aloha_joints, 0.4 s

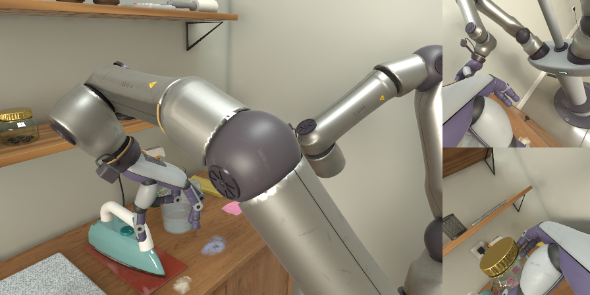R joints -36 17 124 62 -52 20, 525 -90 281, 78 52 -36, 56 -83 1, 71, tips 17 6 137, 26 93 138, 6 93 138, -11 28 70. L joints -8 28 64 17 101 -104, 448 215 269, 2 -2 -100, 43 90 -1, 84, tips 17 -1 137, 27 -101 138, 6 -102 138, -11 -30 88. Camera 61 556 603, 58 -74 -33, -79 -61 0
[-0.134, 0.484, 1.110, 0.289, 1.760, -1.819, 0.79, 0.017, -0.001, 0.137, 0.027, -0.101, 0.138, 0.006, -0.102, 0.138, -0.011, -0.030, 0.088, -0.620, 0.289, 2.161, 1.090, -0.913, 0.354, 0.67, 0.017, 0.006, 0.137, 0.026, 0.093, 0.138, 0.006, 0.093, 0.138, -0.011, 0.028, 0.070]

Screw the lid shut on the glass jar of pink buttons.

[-0.134, 0.485, 1.109, 0.288, 1.760, -1.819, 0.79, 0.016, -0.001, 0.137, 0.027, -0.101, 0.138, 0.005, -0.101, 0.138, -0.011, -0.030, 0.087, -0.401, 0.185, 1.981, 1.182, -0.754, 0.098, 0.53, 0.019, 0.040, 0.132, 0.025, 0.076, 0.137, 0.005, 0.077, 0.135, -0.011, 0.028, 0.070]
